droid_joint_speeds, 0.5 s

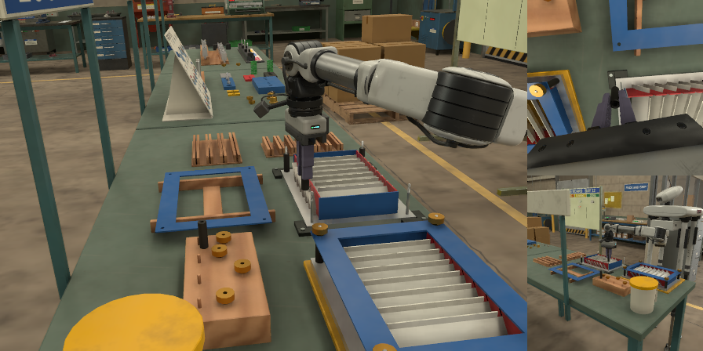R joints -28 106 85 99 73 92 -81, 702 -200 136, 0 1 -100, 14 -99 -1, 14. Torso joints 689. Base. Camera 897 719 488, -11 -93 -36, -99 13 -3

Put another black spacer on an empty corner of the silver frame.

[0.03, 0.01, 0.00, 0.06, -0.01, -0.02, -0.09, 1.00, 0.000, 0.000, 0.000, 0.000]
